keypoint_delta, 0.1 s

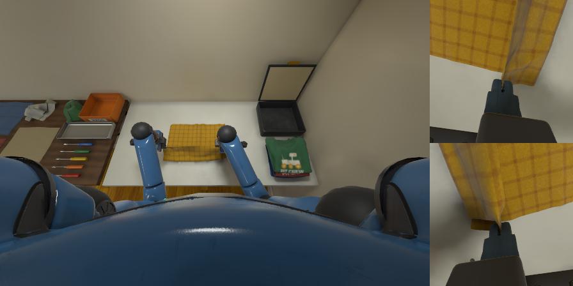R 48 710 331, 1 98 19, 0 -19 98, 2. L -281 699 337, 2 98 18, 0 18 -98, 2. Base. Head 0 63. Camera 796, 0 89 46, 100 0 0

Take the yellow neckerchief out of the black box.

R500498528501501486501501495 L500501529500499495500502487 B500500500
